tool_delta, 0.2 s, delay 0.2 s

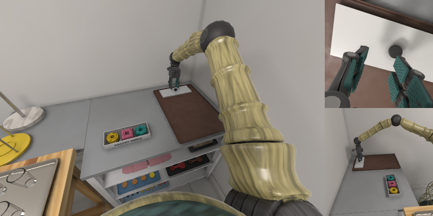R 96 553 922, 1 100 -2, 95 0 32, 46. Base. Head -24 41. Camera 1478, 0 66 75, 100 0 0

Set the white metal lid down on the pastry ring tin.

R526531505500501500500 B500500500
